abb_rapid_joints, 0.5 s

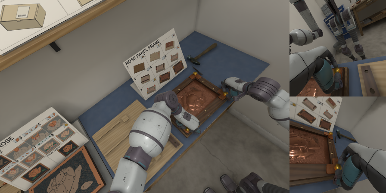R joints 5 17 -13 124 -10 -85 41, 525 -222 847, 5 0 -100, 92 -39 5, 9, tips 23 37 133, 26 78 135, 9 56 79. L joints 66 41 -82 97 104 -81 -98, 484 105 846, -3 -5 -100, 84 55 -5, 10, tips 24 -37 133, 27 -78 135, 9 -56 79. Torso joints 558. Base. Camera 341 328 1607, 52 -16 -84, -52 -84 -16
T_ROB_R: MoveAbsJ [4.8,17.2,-13.2,124.4,-9.6,-84.6,41.3], vmax, fine, tool0;
T_ROB_R: g_MoveTo 9.0;
T_ROB_R: Set_thumb [23.5,37.3,132.8];
T_ROB_R: Set_index [26.3,77.6,134.8];
T_ROB_R: Set_middle [8.8,55.9,79.1];
T_ROB_L: MoveAbsJ [66.2,41.3,-82.3,96.9,104.0,-80.7,-98.3], vmax, fine, tool0;
T_ROB_L: g_MoveTo 9.6;
T_ROB_L: Set_thumb [24.3,-37.0,132.9];
T_ROB_L: Set_index [26.6,-77.9,135.0];
T_ROB_L: Set_middle [8.9,-56.1,78.6];
Set_torso [557.6];
Set_base [0.0,0.0,0.0];

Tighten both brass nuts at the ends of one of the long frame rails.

T_ROB_R: MoveAbsJ [9.6,1.3,-13.3,117.6,-38.7,-103.1,63.0], vmax, fine, tool0;
T_ROB_R: g_MoveTo 7.9;
T_ROB_R: Set_thumb [23.8,37.4,132.8];
T_ROB_R: Set_index [26.4,77.2,134.7];
T_ROB_R: Set_middle [8.9,56.0,79.1];
T_ROB_L: MoveAbsJ [71.8,32.4,-89.4,94.0,98.2,-100.1,-123.7], vmax, fine, tool0;
T_ROB_L: g_MoveTo 8.6;
T_ROB_L: Set_thumb [24.3,-36.7,132.9];
T_ROB_L: Set_index [26.6,-77.6,134.9];
T_ROB_L: Set_middle [8.9,-56.2,78.6];
Set_torso [556.7];
Set_base [0.1,0.1,0.0];
